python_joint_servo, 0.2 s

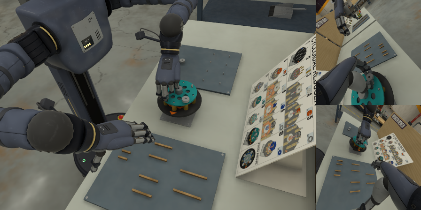R joints 112 65 -101 79 128 -79 -56, 539 -360 192, 0 0 -100, 34 94 0, 96, tips 15 -26 115, 21 119 115, 4 121 117, -12 121 113, -28 117 92. L joints 92 21 -85 98 88 -59 6, 493 -70 116, 0 1 -100, -32 95 2, 17, tips 15 -30 124, 23 -62 125, 6 -62 125, -10 -41 57, -21 -40 52. Torso joints 641. Base. Camera 830 -571 707, -41 55 -73, 85 51 -9
right.servo_j([1.959, 1.137, -1.767, 1.380, 2.235, -1.387, -0.983])
right.gripper.move(0.096)
right.move_thumb(0.015, -0.026, 0.115)
right.move_index(0.021, 0.119, 0.115)
right.move_middle(0.004, 0.121, 0.117)
right.move_ring(-0.012, 0.121, 0.113)
right.move_little(-0.028, 0.117, 0.092)
left.servo_j([1.598, 0.372, -1.481, 1.711, 1.544, -1.038, 0.110])
left.gripper.move(0.017)
left.move_thumb(0.015, -0.030, 0.124)
left.move_index(0.023, -0.062, 0.125)
left.move_middle(0.006, -0.062, 0.125)
left.move_ring(-0.010, -0.041, 0.057)
left.move_little(-0.021, -0.040, 0.052)
torso.move(0.641)
base.move(0.000, 0.000, 0.000)

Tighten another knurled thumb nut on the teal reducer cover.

right.servo_j([1.959, 1.138, -1.768, 1.379, 2.235, -1.387, -0.985])
right.move_middle(0.004, 0.120, 0.117)
left.servo_j([1.530, 0.318, -1.393, 1.539, 1.800, -1.158, -0.466])
left.gripper.move(0.002)
left.move_thumb(0.015, -0.041, 0.121)
left.move_index(0.023, -0.058, 0.124)
left.move_middle(0.006, -0.056, 0.123)
left.move_ring(-0.010, -0.041, 0.056)
left.move_little(-0.021, -0.041, 0.051)
